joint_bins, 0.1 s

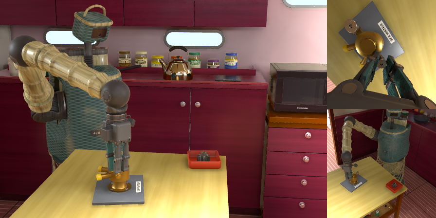R joints 130 11 41 71 142 75 102, 885 -53 111, 0 1 -100, 93 37 1, 21. Torso joints 398. Base. Camera 2112 -328 610, -92 32 -24, 33 94 0

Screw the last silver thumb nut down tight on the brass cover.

127 129 131 128 125 129 117 34 128 128 128 128
